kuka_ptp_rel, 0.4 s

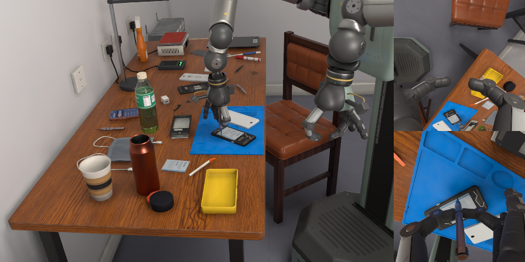R joints 114 27 -131 100 -58 17 -109, 536 -178 60, -2 0 -100, 0 -100 0, 5, tips 0 -13 129, 23 81 144, 0 10 131, -23 81 144. L joints 137 55 -123 125 -77 14 -25, 473 287 217, 18 1 -98, 98 -2 18, 26, tips 0 23 129, 23 -102 129, 0 -21 131, -23 -102 129. Torso joints 631. Base. Camera 1066 995 770, -30 -81 -49, -92 39 -8

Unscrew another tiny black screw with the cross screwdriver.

R: PTP_REL {A1 0.87, A2 -1.41, A3 -1.39, A4 -0.54, A5 0.78, A6 0.70, A7 -45.27}
R: GRIP(0.0)
L: PTP_REL {A1 0.07, A2 -0.03, A3 0.05, A4 -0.03, A5 -0.07, A6 0.11, A7 -0.01}
L: GRIP(26.5)
